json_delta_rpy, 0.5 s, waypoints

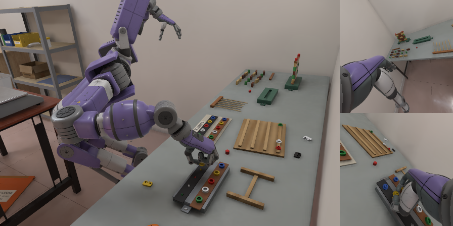R 361 -544 37, 0 0 -100, 97 -25 0, 5, tips 18 32 107, 18 60 108, 6 44 66, -10 42 58. L 391 349 309, 0 0 -100, -100 0 0, 96, tips 15 12 123, 21 -106 124, 4 -106 125, -13 -107 122. Camera 202 -1178 541, 9 90 -43, 99 -13 -6

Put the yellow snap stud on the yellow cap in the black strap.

{"right": {"position": {"x": -4.0, "y": -2.2, "z": -3.2}, "rotation": {"roll": 0.0, "pitch": 0.1, "yaw": -0.1}, "grip": 0.00, "thumb": {"thumb_x": 0.2, "thumb_y": 4.1, "thumb_z": -2.1}, "index": {"index_x": 0.9, "index_y": -4.4, "index_z": -2.1}, "middle": {"middle_x": 0.0, "middle_y": 0.1, "middle_z": 0.0}, "ring": {"ring_x": 0.0, "ring_y": -0.8, "ring_z": 0.6}}, "left": {"position": {"x": 0.1, "y": -0.1, "z": 0.1}}}
